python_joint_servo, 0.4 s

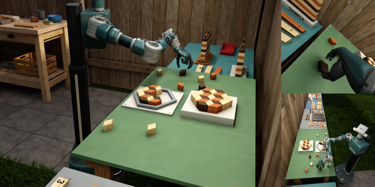R joints 72 24 -79 97 37 -94 87, 593 -9 61, 0 1 -100, 95 -32 0, 49, tips 15 15 124, 24 78 126, 6 79 125, -10 40 66, -21 39 60. Torso joints 681. Base. Camera 298 -1746 650, 1 91 -41, 100 0 1
arm.servo_j([1.253, 0.416, -1.384, 1.696, 0.640, -1.635, 1.521])
arm.gripper.move(0.049)
arm.move_thumb(0.015, 0.015, 0.124)
arm.move_index(0.024, 0.078, 0.126)
arm.move_middle(0.006, 0.079, 0.125)
arm.move_ring(-0.010, 0.040, 0.066)
arm.move_little(-0.021, 0.039, 0.060)
torso.move(0.681)
base.move(0.000, 0.000, 0.000)

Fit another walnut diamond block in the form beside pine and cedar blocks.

arm.servo_j([1.213, 0.413, -1.403, 1.676, 0.600, -1.599, 1.532])
arm.gripper.move(0.034)
arm.move_thumb(0.015, 0.026, 0.124)
arm.move_index(0.023, 0.070, 0.125)
arm.move_middle(0.006, 0.072, 0.125)
arm.move_ring(-0.010, 0.040, 0.065)
arm.move_little(-0.021, 0.039, 0.059)
